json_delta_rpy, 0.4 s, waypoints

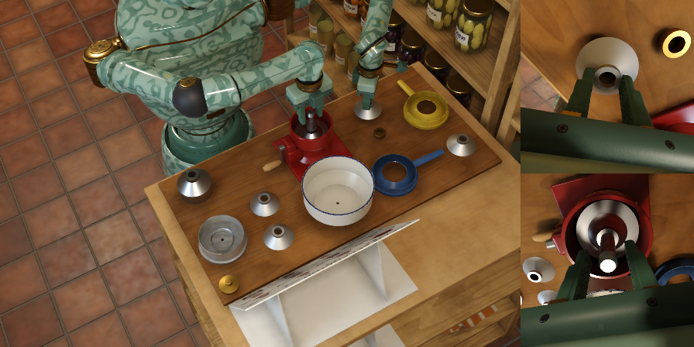R 414 181 165, 0 0 -100, -3 100 0, 40. L 372 386 65, 0 0 -100, 74 -67 0, 30. Base. Camera 1457 -351 1533, -56 20 -81, 44 89 -8

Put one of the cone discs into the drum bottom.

{"right": {"position": {"x": 31.4, "y": -31.5, "z": 47.2}, "rotation": {"roll": 0.0, "pitch": 0.0, "yaw": -0.1}}, "left": {"position": {"x": 8.8, "y": -37.7, "z": 93.7}, "grip": 0.00}}
